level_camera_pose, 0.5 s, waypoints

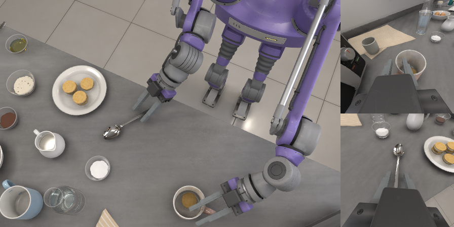R -108 927 333, -58 71 -40, -57 0 82, 36. L 55 857 29, -79 50 -35, -41 0 91, 28. Camera 951, -2 94 34, 100 2 0
R473732333442571460443500582036 L514714257421550465459500591028

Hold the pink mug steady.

R473735333442571460444500583036 L511716256
